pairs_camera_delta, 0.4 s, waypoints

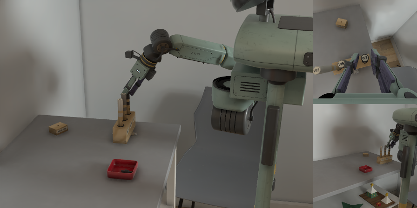R -108 -50 1758, -51 68 53, 41 -35 84, 34. Base. Camera 781, 0 -92 -38

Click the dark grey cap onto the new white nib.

position x=+13 y=-39 z=-23 grip=+16 | base forward=+0 left=+0 turn_left=+0.0
